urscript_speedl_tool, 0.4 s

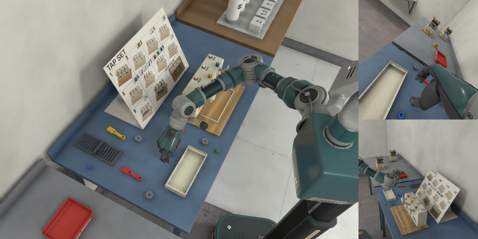R 43 1122 653, 2 100 0, -52 1 -86, 46, tips 15 16 124, 23 77 126, 6 78 125, -10 40 66, -21 39 60. Base. Camera 2042, 5 80 59, 100 -7 0

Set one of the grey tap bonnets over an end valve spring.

speedl(in_tool([-0.007, 0.224, 0.082, 0.01, -0.02, -0.98]), a=5)
rq_move(132)
set_thumb([0.000, 0.000, 0.000])
set_index([0.000, 0.000, 0.000])
set_middle([0.000, 0.000, 0.000])
set_ring([0.000, 0.000, 0.000])
set_little([0.000, 0.000, 0.000])
set_base([0.000, 0.000, 0.000])
